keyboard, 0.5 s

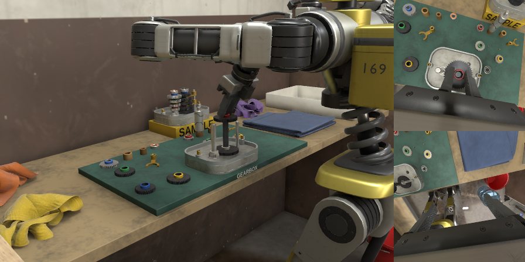R 363 89 1241, 0 100 0, 72 0 70, 110. L 75 255 1060, -35 87 36, 71 0 70, 24. Base. Camera 1228, -1 28 96, 100 3 0

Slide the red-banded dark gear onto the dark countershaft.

L> f51 s1 x24
